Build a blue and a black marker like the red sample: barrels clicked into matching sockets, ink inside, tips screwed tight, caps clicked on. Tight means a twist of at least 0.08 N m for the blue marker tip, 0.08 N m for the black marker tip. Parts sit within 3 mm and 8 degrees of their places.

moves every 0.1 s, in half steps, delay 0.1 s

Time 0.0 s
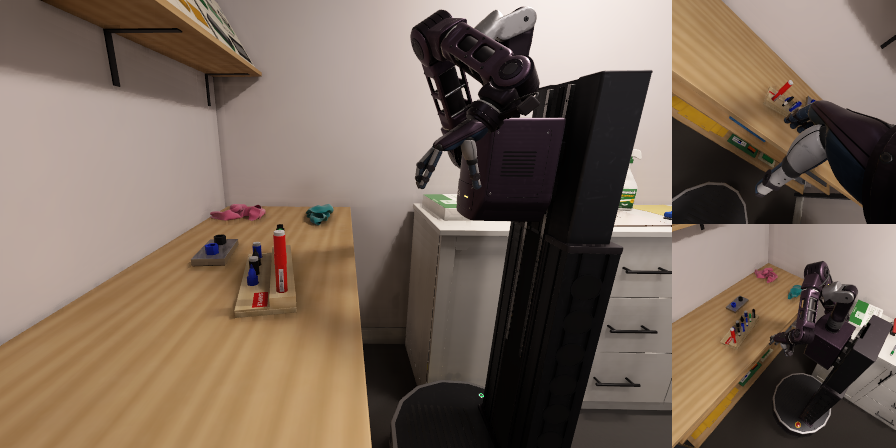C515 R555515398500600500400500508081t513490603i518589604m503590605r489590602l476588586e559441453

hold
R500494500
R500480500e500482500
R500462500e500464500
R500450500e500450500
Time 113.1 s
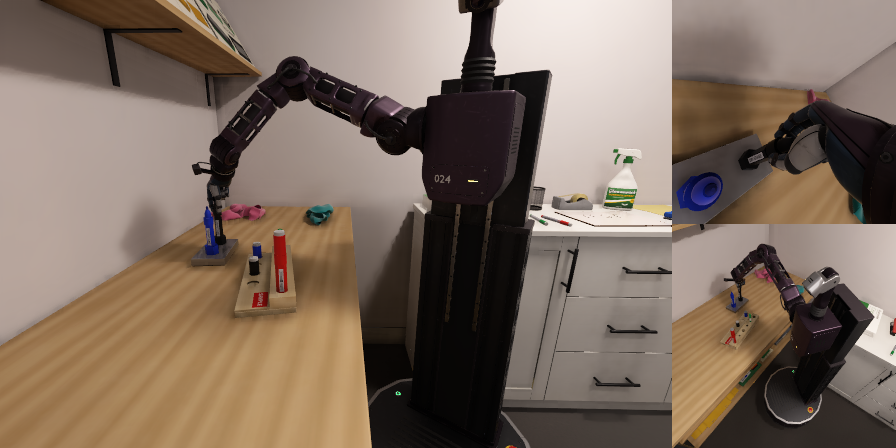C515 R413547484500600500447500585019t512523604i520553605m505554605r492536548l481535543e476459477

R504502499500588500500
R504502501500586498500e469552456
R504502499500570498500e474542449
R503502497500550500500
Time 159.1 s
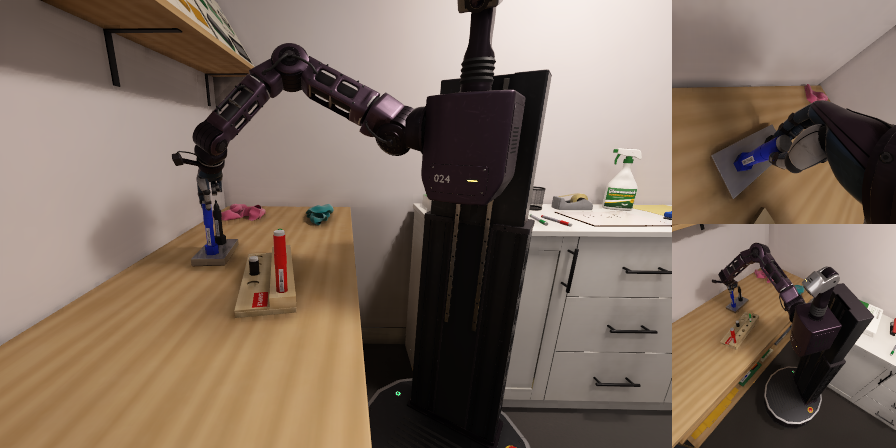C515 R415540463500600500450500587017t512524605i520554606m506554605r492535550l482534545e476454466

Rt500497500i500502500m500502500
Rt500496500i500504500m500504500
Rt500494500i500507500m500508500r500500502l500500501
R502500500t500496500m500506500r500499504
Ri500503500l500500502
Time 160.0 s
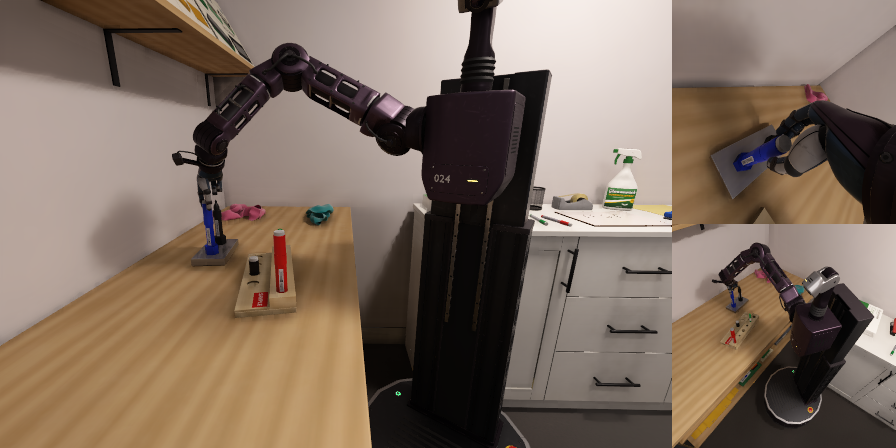C515 R415539463500600500450500587032t512517605i520561606m506561605r492534555l482534548e476453466

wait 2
R502478500
R505458497500498500500t501499500
R525444482500488500500
R545450465500476498500i499501500m500501500
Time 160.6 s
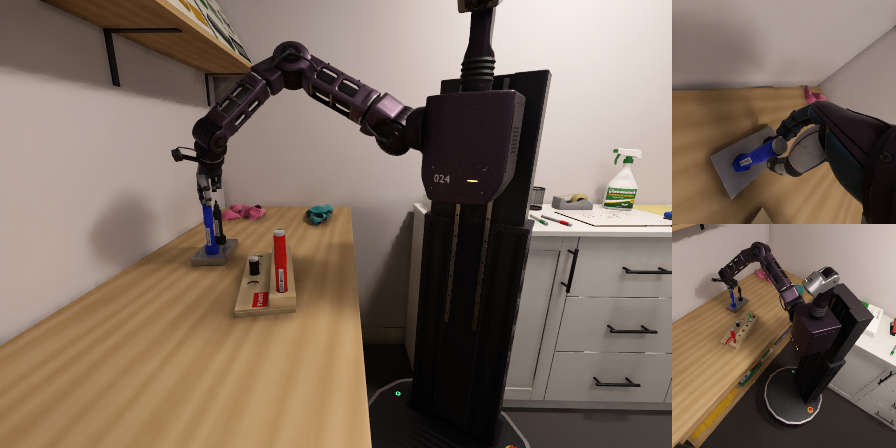C515 R415536463500600500450500587032t512517605i520561606m506561605r492534555l482533550e477452467

R566474448500468498500e532464521
R578506437500466500500e519484522
R583532432500466500500
R581546434500466500500e493510504
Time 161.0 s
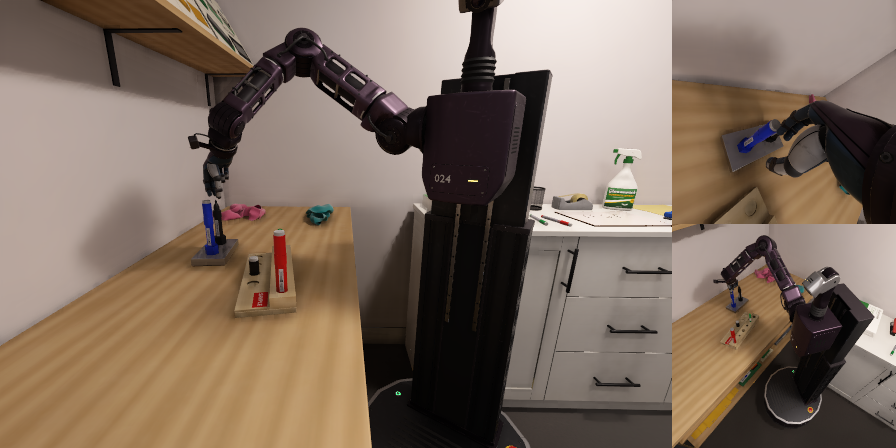C515 R426531454500600500435500576033t513516605i520562606m506562605r492534555l482533550e483444470

R578554437500466498500e481526505
R574560438500466498500e473534498
R571566443500464498500e469538482
R565570446498466500500e467542471
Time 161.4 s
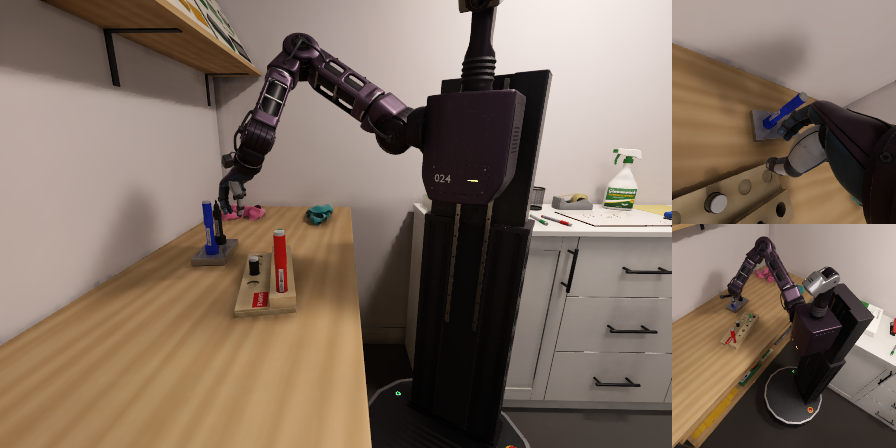C515 R441541442500600500419500559033t513516605i520562606m506562605r492534555l482533550e480448470

R554570457498470500500
R541564466498474500500
R526554480500480498500
R516540488500486498500
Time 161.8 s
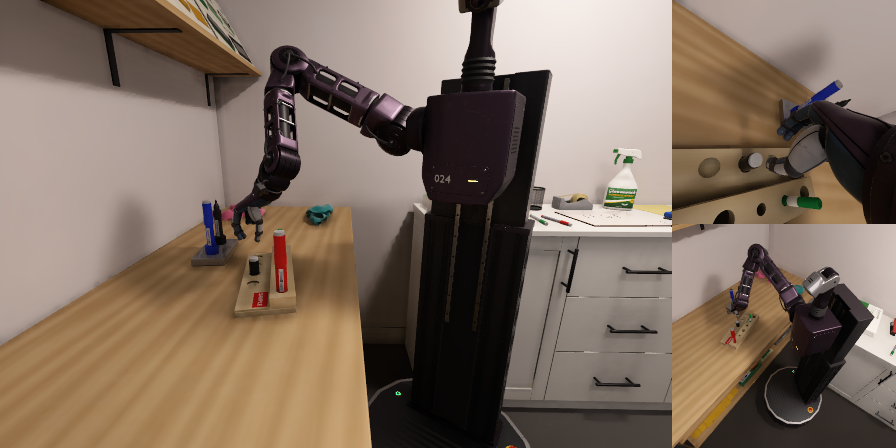C515 R451554433500600500409500541033t513516605i519562606m506562605r492534555l482533550e474457464

R507522496
R504508499498496500500
hold
hold
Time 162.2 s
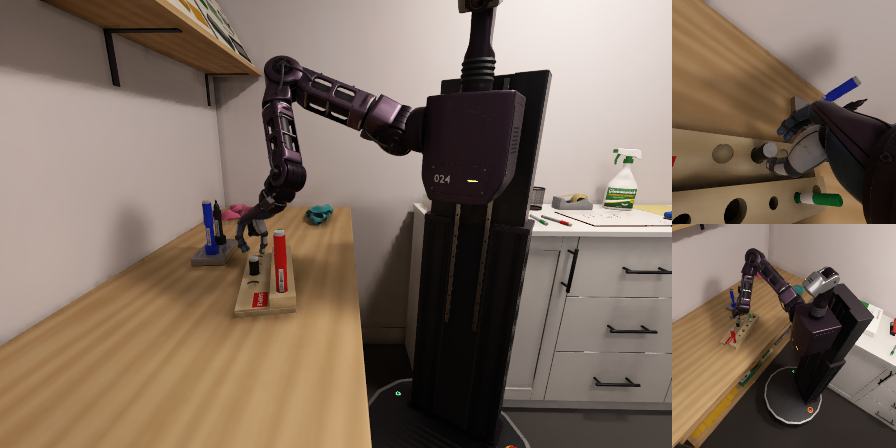C515 R453560431500600500406500535033t513516605i519562606m506562605r492534555l482533550e471461463

hold
R500514500
R498528500t500502500i500498500m500499500
R498538500502500501500m500498500e486530483
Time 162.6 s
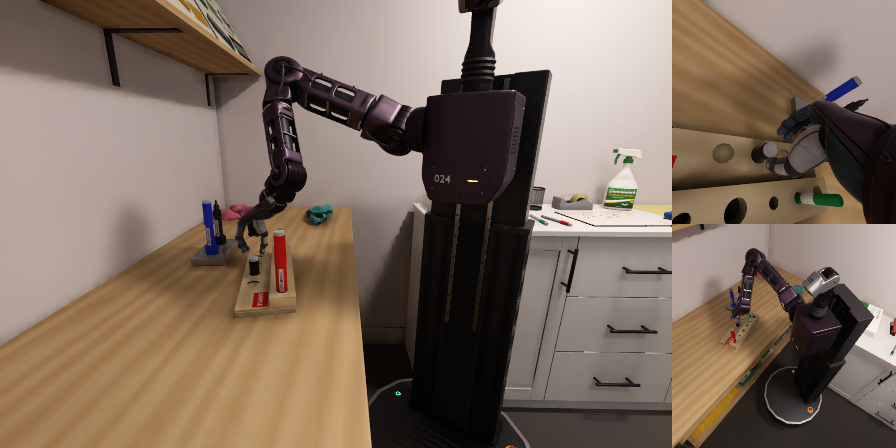C515 R453560431500600499406501534033t513516605i519562606m506562605r492534555l482533550e471462463

R500536500m500499500e487528480
R502528500m500499500
R504520499m500499500
R502510500
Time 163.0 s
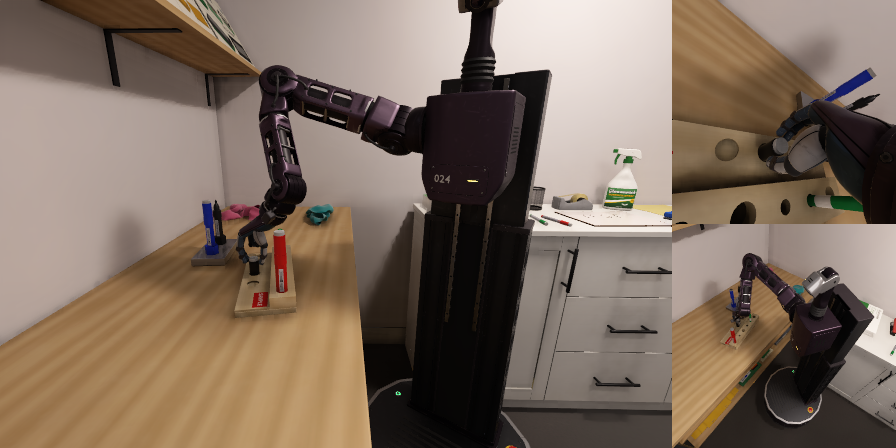C515 R453567432500600501406500534030t513518605i519560606m506561605r492534555l482533550e469467460

R502504500
hold
Rt500505500i500494500m500495500
hold
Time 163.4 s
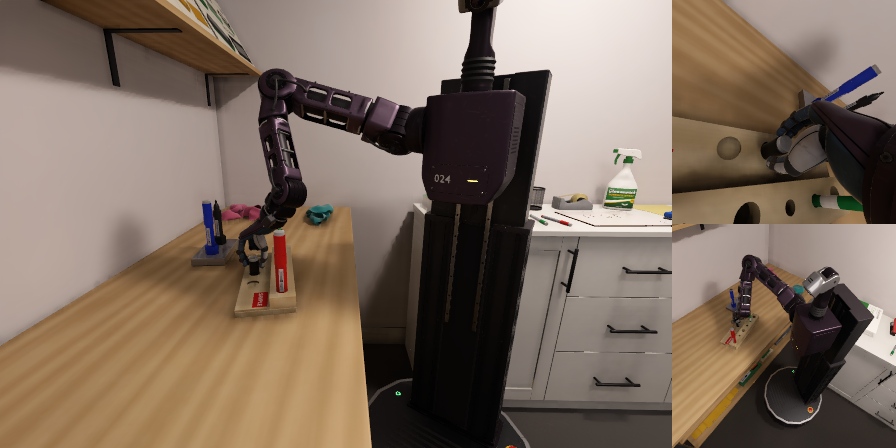C515 R453569432500600500406500534029t513518605i519560606m506560605r492534555l482533550e468469459

Rt500505500i500494500m500495500
Rt500505500i500496500m500495500
Rt500502499i500498499m500499499
Rt500506498i500496498m500498498r500500499l501500499
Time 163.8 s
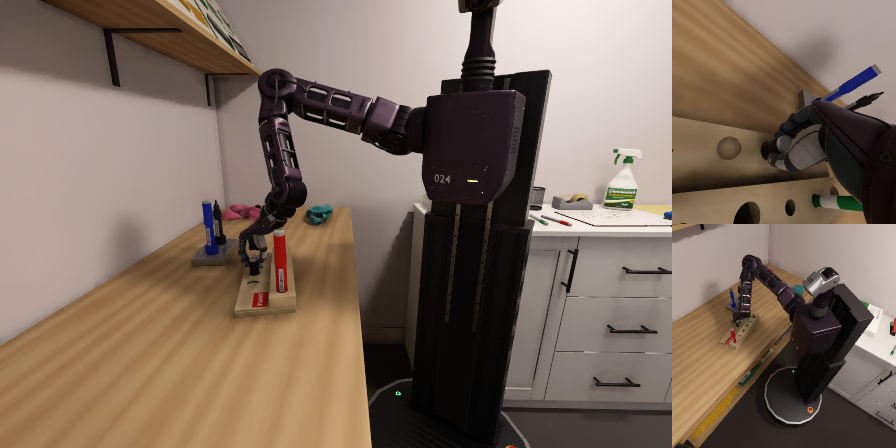C515 R453569432500600500406500534019t513522605i520554606m506554606r492534555l482533550e468469459

Rt500508498m500498499r500500497l501500498
Ri500496499m500497499
Rl500500498
Rt501507498r500500498l500500498
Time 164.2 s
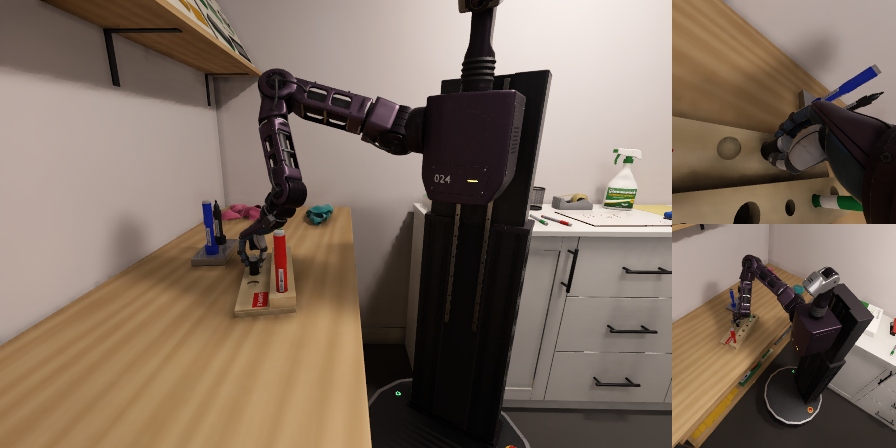C515 R453569432500600500406500534018t512524604i520554605m506555605r492534553l483533548e468469459

Rr500500498
hold
R500488502500502500500t502507499r500500498l500501498
R500470502500506500500
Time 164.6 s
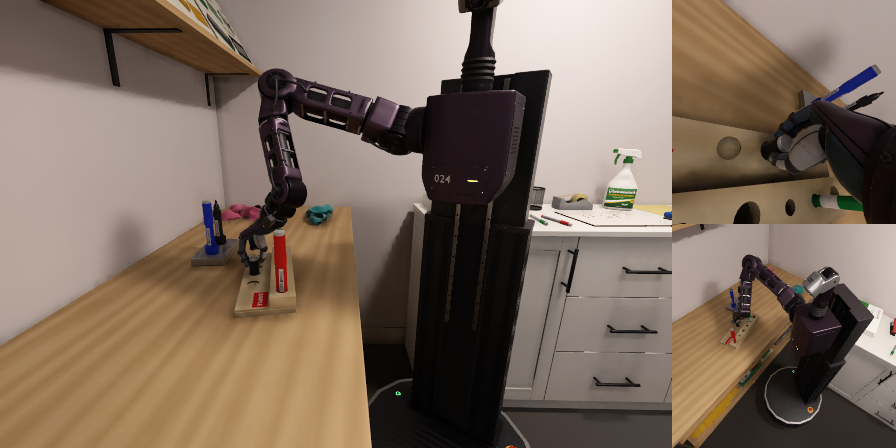C515 R453569432500600500406500534018t512524604i520554605m506555605r492533551l482533546e468469459

R491448514500514500500
R475432533500522500500t501507498i499495499r499501499l500501499e528444541
R461426552500530500500e536438547
R451426565500534500500e539440546
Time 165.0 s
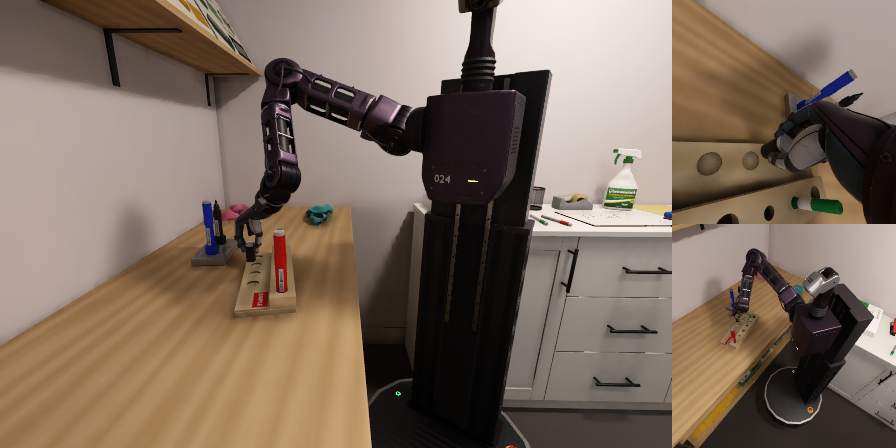C515 R450558436500600500410500544018t513524604i520554605m506554605r492534549l482534544e471462464

R447430572500538500500e539446542
R443434575502538500500r500501499e537454535
R442438577502536501500e531464528
R440438578502536501500e528472522
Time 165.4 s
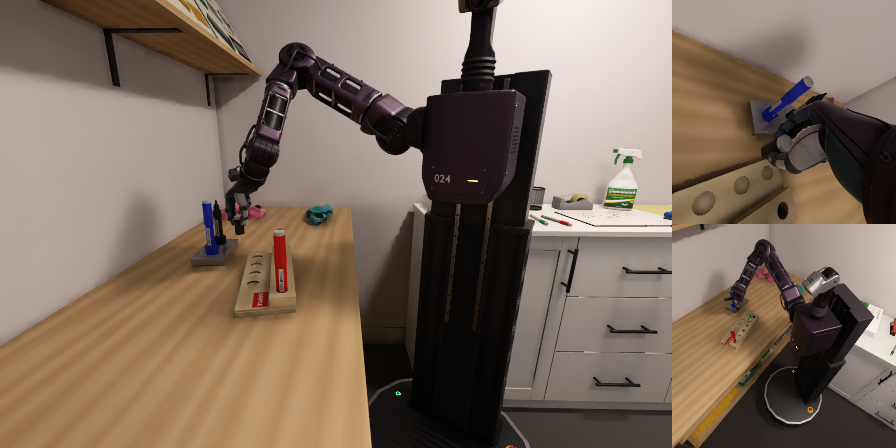C515 R439545450501600499424501564018t513524604i520554605m506554605r491535549l482535544e479452473

R438442580502538501500e519482520
R438444580502538500500e512492518
R439448582502536500500e506502517
R439454582500536502500e499512515
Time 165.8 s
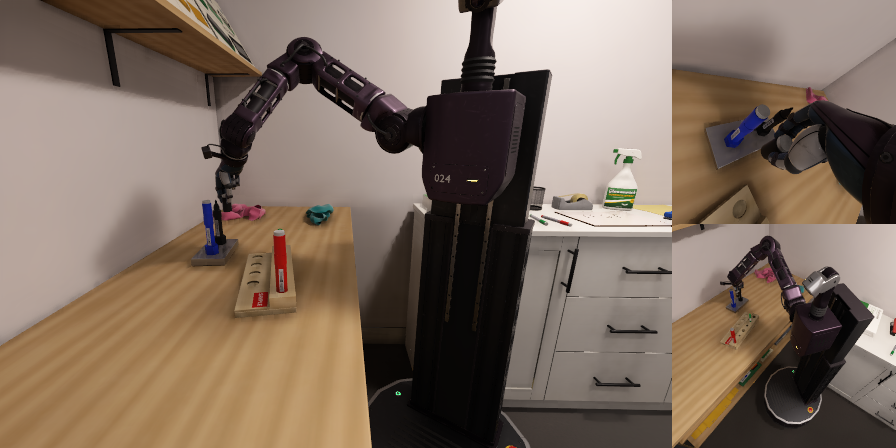C515 R427534465501600500442501581018t513524604i520554605m506554605r491535548l482535544e483447477

R442462577500534502500
R448472567502530501500
R459486555502524500500
R472500537502516500500
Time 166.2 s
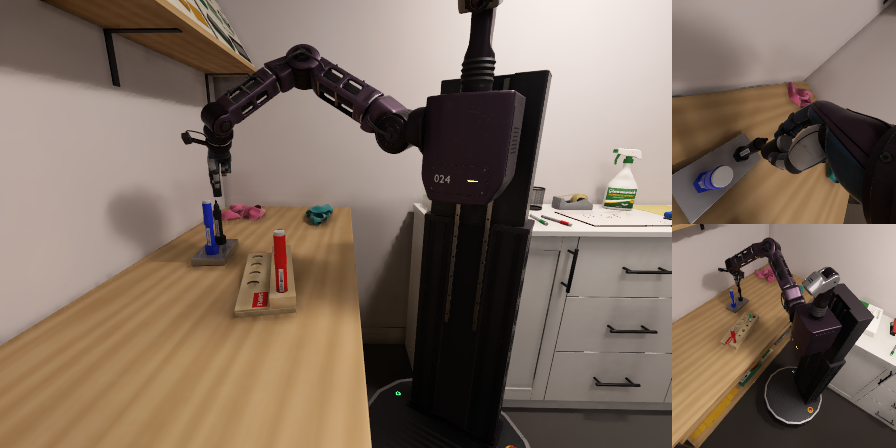C515 R416528480500600500461500592018t513524604i520554605m506554605r491535548l482535544e482451480

R484508520502510501500
R496506507
R500502502500502502500
R502498500
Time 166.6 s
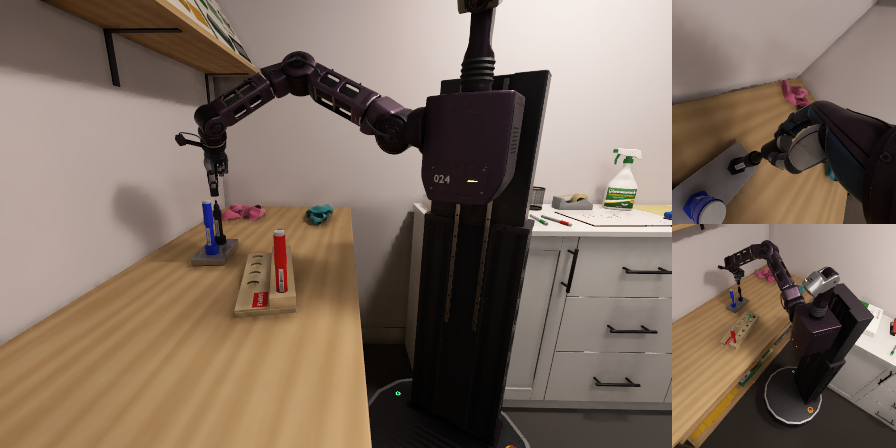C515 R413529484500600500466500594018t513524604i520554605m506554605r491535548l482535544e480455480

hold
Rt502510497i498494498m499496499
Rt503521493i498488496m499490497r500500501l500500501
R503500497t505532485i497482493m499485493
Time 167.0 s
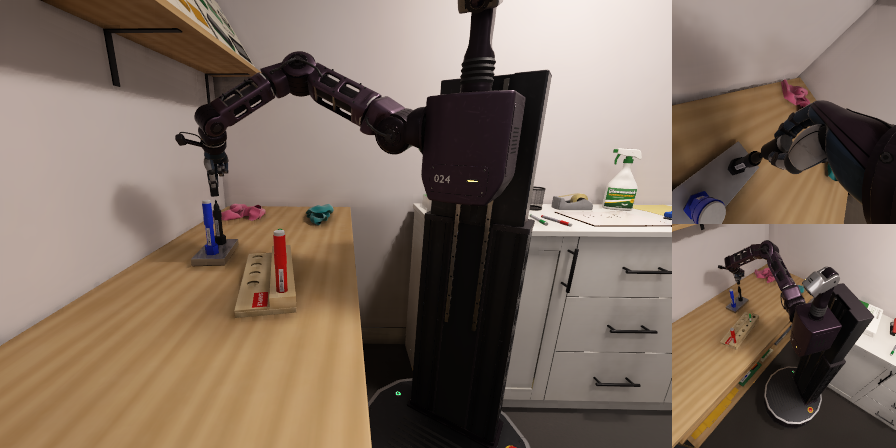C515 R413529484500600500467500594017t513524604i520554605m505554605r491535548l482535544e480455480

R503512497t505534483i497481492m499484492r500501499l500500499
R503526497t504533484i497481492
R504538499t503531485m500485493
R504542499t503529487i499482493m502487494
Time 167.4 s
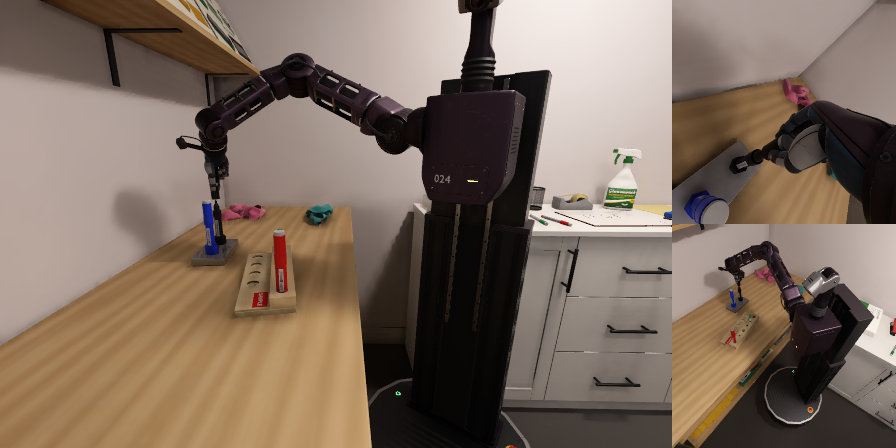C515 R413532484500600500467500594015t514526604i518554605m503552604r492536548l482535543e479456480

R504540499t502527489i499483494m502488495
R503534497t502524490i498486495m500489495r500500499
R504526499t501521492i498487496m499491496
R504520499t501518494i497489497m499493497
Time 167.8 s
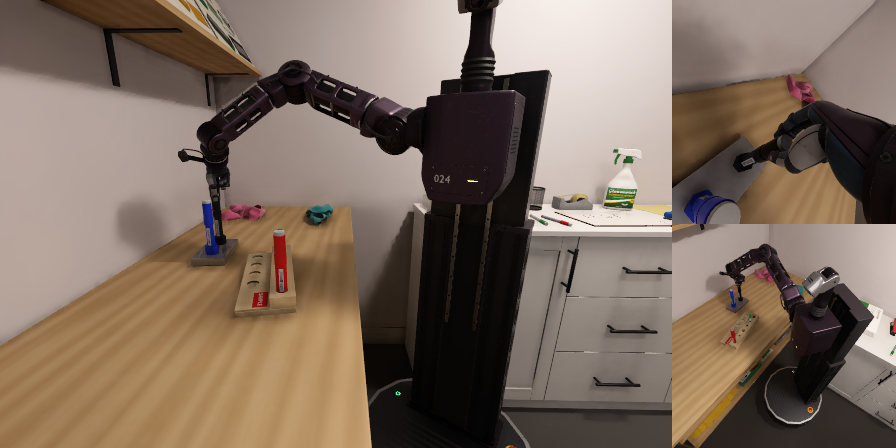C515 R413540484500600500467500594015t513525604i520553605m505553605r492536547l482535543e477460480

R504514499t501515495i498490497
hold
hold
Rt502519493i499489496m501492497
Rt503524491i498486495m500490496
